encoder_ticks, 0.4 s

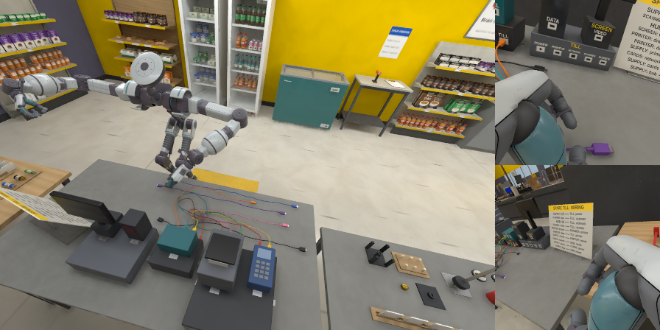R joints 114 97 -66 91 145 -77 -3, 564 -558 307, -21 73 -65, 96 27 0, 10, tips 24 36 133, 26 80 135, 9 54 92. L joints 135 84 -118 118 78 -17 65, 693 320 44, 12 -71 -70, -98 -18 1, 15, tips 24 -34 134, 26 -83 136, 9 -54 93. Torso joints 292. Base. Camera 1447 922 1013, -74 -8 -67, -19 98 9
3350,3148,1293,3085,3698,1170,2010,10,24,36,133,26,80,135,9,54,92,3584,2999,707,3388,2931,1851,2792,15,24,-34,134,26,-83,136,9,-54,93,292,0,0,2048

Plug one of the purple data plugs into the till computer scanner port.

3350,3149,1294,3086,3698,1170,2010,10,24,36,133,26,81,135,9,54,92,3561,2939,692,3392,2726,1875,3006,14,24,-33,134,26,-83,136,9,-55,93,292,0,0,2048
